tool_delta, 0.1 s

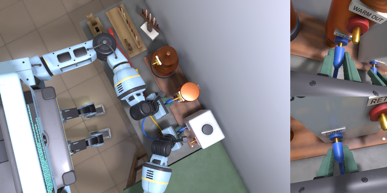R 180 1117 -109, 53 79 29, 48 0 -88, 20. L 115 1042 37, 65 73 20, 47 -18 -87, 20. Camera 2004, 0 100 6, 100 0 0

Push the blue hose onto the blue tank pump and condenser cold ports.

R513500510500501500481 L513501512500501500480
